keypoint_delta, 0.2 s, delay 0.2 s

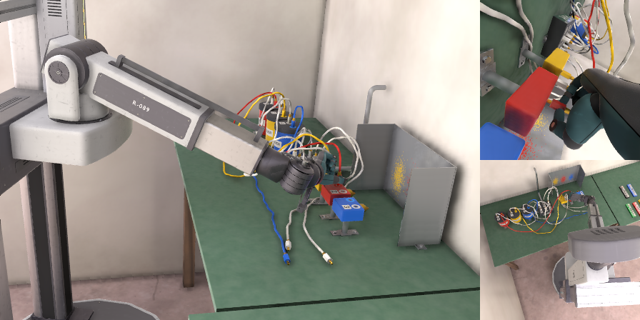R 320 601 1382, 93 24 28, -29 -1 96, 0, tips 17 37 104, 19 58 103, 7 33 71, -8 29 64, -17 31 57. Base. Camera 1518, 2 38 93, 100 -5 0

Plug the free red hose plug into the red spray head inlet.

R504512496499500500499500500t506531473i508473472m500500500r499500499l501500501 B500500500
